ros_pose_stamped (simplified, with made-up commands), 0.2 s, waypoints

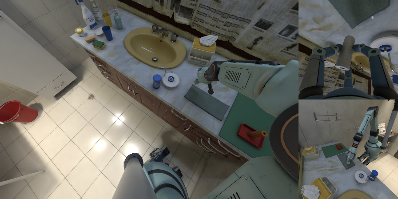R 466 426 140, 38 34 -86, -67 74 0, 27, tips 0 -25 146, 18 10 146, -17 10 145. Camera 2 260 671, 19 34 -92, 87 -49 0
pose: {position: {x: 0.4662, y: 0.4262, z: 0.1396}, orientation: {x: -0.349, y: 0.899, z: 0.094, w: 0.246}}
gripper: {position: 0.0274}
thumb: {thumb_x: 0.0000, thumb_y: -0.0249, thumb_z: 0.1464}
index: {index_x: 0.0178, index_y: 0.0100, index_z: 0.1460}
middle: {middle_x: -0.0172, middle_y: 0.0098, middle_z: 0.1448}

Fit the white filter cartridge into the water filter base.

pose: {position: {x: 0.4309, y: 0.4665, z: 0.1404}, orientation: {x: -0.380, y: 0.889, z: 0.101, w: 0.233}}
gripper: {position: 0.0123}
thumb: {thumb_x: 0.0000, thumb_y: -0.0070, thumb_z: 0.1387}
index: {index_x: 0.0038, index_y: -0.0060, index_z: 0.1360}
middle: {middle_x: -0.0076, middle_y: -0.0012, middle_z: 0.1393}
